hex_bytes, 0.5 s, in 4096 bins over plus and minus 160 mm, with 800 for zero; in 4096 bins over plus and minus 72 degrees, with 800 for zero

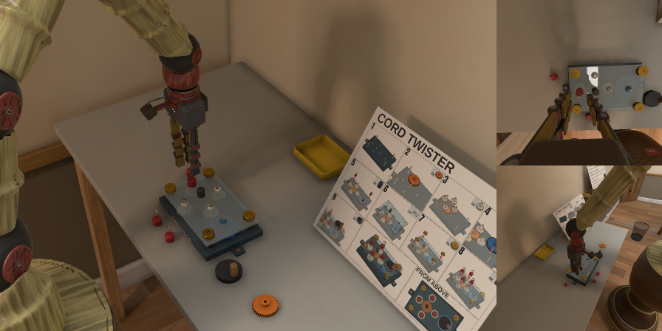R -138 920 1129, 0 100 1, 54 1 -84, 32. Base. Camera 1034, -1 64 77, 100 1 0

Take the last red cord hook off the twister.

7F58079F8800800800C15800800800
